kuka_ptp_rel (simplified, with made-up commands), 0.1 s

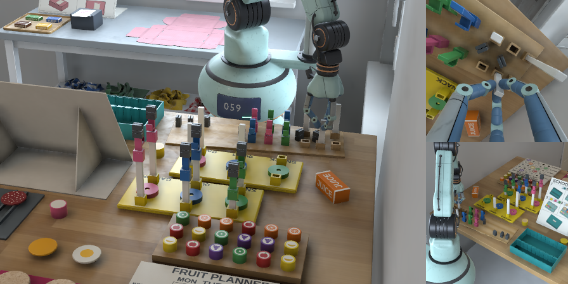R joints -38 25 111 -7 38 -51, 350 283 82, 0 0 -100, -8 100 0, 7, tips 0 -10 145, 11 6 145, -10 5 146. Torso joints 291. Base. Camera 1990 338 862, -87 -19 -46, -22 98 1

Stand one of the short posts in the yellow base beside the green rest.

PTP_REL {A1 1.14, A2 -0.45, A3 -1.75, A4 0.43, A5 2.10, A6 -1.61}
GRIP(0.0)
